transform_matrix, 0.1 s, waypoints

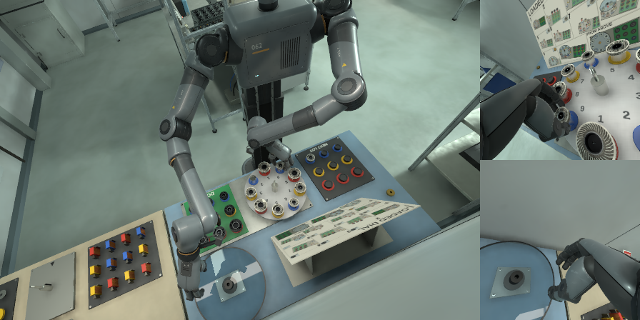R 696 -451 122, 0 1 -100, 90 -43 -1, 46, tips 16 16 124, 26 77 124, 6 78 125, -13 40 66. L 324 -52 44, 0 0 -100, -64 -77 0, 31, tips 16 -23 123, 26 -70 124, 6 -70 125, -13 -42 57. Base. Camera 829 -240 932, -55 2 -83, 24 96 -14
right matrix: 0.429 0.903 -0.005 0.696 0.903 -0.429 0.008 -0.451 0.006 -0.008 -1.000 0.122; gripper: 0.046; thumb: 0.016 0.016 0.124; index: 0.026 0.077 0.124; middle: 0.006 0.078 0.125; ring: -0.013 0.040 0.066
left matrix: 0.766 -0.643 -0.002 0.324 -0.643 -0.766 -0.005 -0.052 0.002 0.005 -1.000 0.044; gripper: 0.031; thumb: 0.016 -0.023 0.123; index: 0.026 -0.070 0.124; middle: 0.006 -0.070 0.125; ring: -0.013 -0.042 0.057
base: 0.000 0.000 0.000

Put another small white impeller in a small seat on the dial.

right matrix: 0.429 0.903 -0.005 0.696 0.903 -0.429 0.008 -0.451 0.005 -0.008 -1.000 0.123; thumb: 0.016 0.015 0.124; index: 0.027 0.078 0.124
left matrix: 0.766 -0.643 -0.002 0.324 -0.643 -0.766 -0.005 -0.052 0.002 0.005 -1.000 0.043; gripper: 0.016; thumb: 0.016 -0.026 0.123; index: 0.026 -0.069 0.124; middle: 0.006 -0.068 0.125
